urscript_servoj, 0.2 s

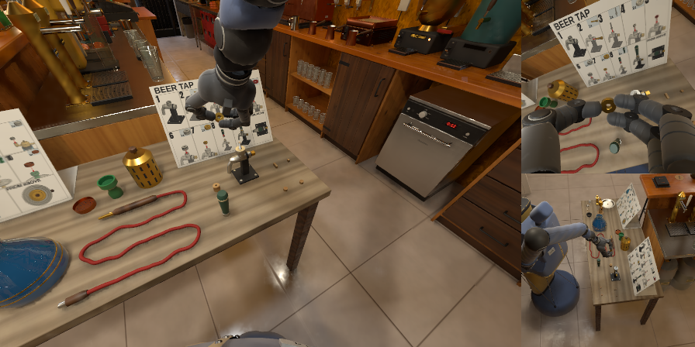R joints 151 15 -119 133 -38 -2 -68, 594 126 276, 51 35 -79, 21 -94 -28, 12, tips 0 -21 159, 15 18 160, -15 9 160. Torso joints 482. Head 2 45. Camera 136 0 540, 71 3 -71, 4 -100 0
servoj([2.6270, 0.2564, -2.0765, 2.3216, -0.6697, -0.0360, -1.1785])
rq_move(235)
set_thumb([0.000, -0.021, 0.159])
set_index([0.015, 0.018, 0.160])
set_middle([-0.015, 0.009, 0.160])
set_torso([0.482])
set_head([0.0381, 0.7809])

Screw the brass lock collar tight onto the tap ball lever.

servoj([2.6034, 0.2586, -2.0992, 2.2904, -0.6645, 0.0121, -1.3040])
rq_move(255)
set_thumb([0.000, -0.018, 0.158])
set_index([0.015, 0.013, 0.157])
set_middle([-0.015, 0.008, 0.160])
